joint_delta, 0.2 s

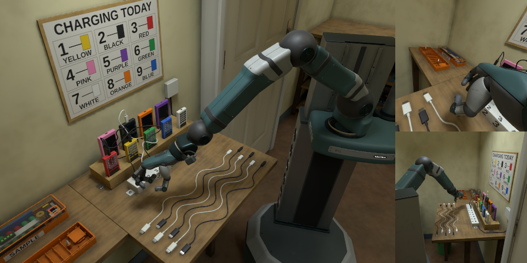R joints 60 46 90 -8 33, 444 -605 81, 44 -12 -89, 7 -98 16, 17, tips 17 25 106, 17 69 108, 6 43 74. Torso joints 594. Base. Camera 1011 -327 749, -79 -18 -59, -22 98 0

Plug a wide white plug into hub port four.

R490510504513608499t500500501i500500500m500500500 B500500500
